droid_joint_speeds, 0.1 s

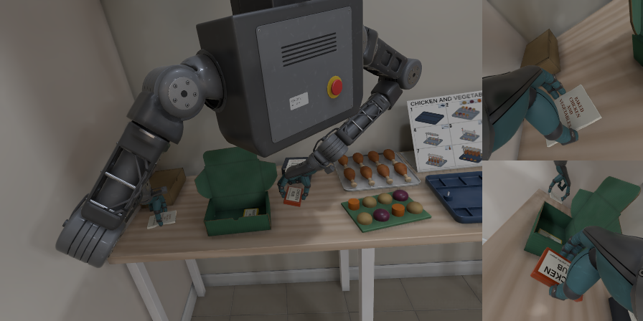R joints -1 68 -83 135 -46 -42 79, 169 -123 93, 14 14 -98, 76 62 20, 53, tips 15 13 124, 23 81 125, 7 81 125, -10 43 56. L joints -3 49 -24 106 40 -44 3, 457 284 81, 0 1 -100, -90 44 1, 69, tips 15 -5 124, 24 -89 125, 6 -89 125, -10 -40 62. Torso joints 626. Base. Camera -523 441 680, 79 -44 -42, -55 -82 -18

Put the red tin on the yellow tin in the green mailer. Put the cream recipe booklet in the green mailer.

[0.35, -0.43, -0.09, -0.05, 0.66, 0.13, -0.81, 0.60, 0.000, 0.000, 0.000, 0.000, 0.000, 0.000, 0.000, 0.000, 0.000, 0.000, 0.000, 0.000, -0.31, 0.15, -0.07, 0.53, -0.10, 0.00, 0.00, 0.43, 0.000, 0.000, 0.000, 0.000, 0.000, 0.000, 0.000, 0.000, 0.000, 0.000, 0.000, 0.000, 0.000, 0.000, 0.000, 0.00]
